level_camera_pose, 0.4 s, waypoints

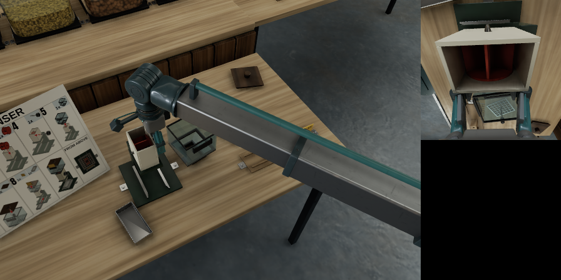R -143 812 614, 0 100 1, -47 0 88, 52. Base. Camera 1750, 1 79 61, 100 -1 0
R464703403500600501453500588052 B500500500

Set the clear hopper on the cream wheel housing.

R471691408501600500469500595037
